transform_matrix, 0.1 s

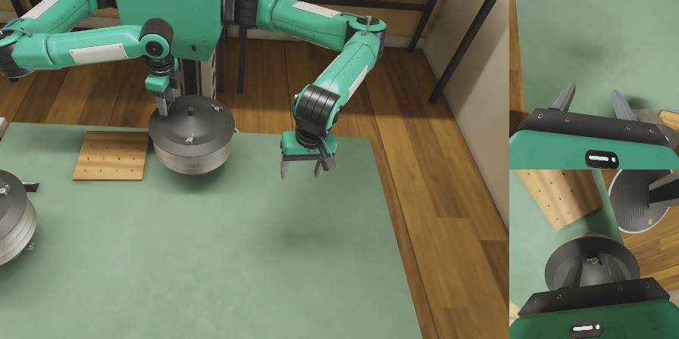R 446 63 205, -1 1 -100, -99 12 1, 46. L 654 437 243, 0 1 -100, 22 -98 -1, 70. Camera 1215 336 945, -62 -1 -79, -11 99 8
right matrix: -0.117 -0.993 -0.006 0.446 -0.993 0.117 0.007 0.063 -0.006 0.007 -1.000 0.205; gripper: 0.046
left matrix: 0.976 0.216 0.001 0.654 0.216 -0.976 0.008 0.437 0.003 -0.008 -1.000 0.243; gripper: 0.070

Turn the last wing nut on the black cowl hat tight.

right matrix: -0.118 -0.993 -0.006 0.446 -0.993 0.118 0.007 0.064 -0.007 0.007 -1.000 0.201; gripper: 0.006
